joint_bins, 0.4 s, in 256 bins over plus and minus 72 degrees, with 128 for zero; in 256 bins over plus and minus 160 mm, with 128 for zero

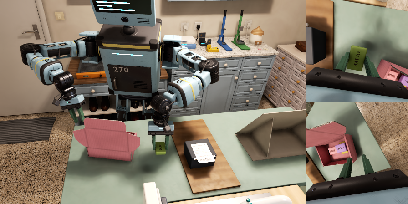R joints 118 49 -103 110 92 -62 66, 496 -174 147, 21 29 -93, -5 -95 -30, 30. L joints 115 39 -107 90 84 -71 62, 581 237 105, 24 4 -97, 16 -99 0, 45. Torso joints 477. Base. Camera 1316 277 870, -81 -9 -57, -12 99 2

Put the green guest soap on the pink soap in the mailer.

128 128 128 128 128 128 128 70 131 116 129 142 127 125 146 97 128 128 128 128
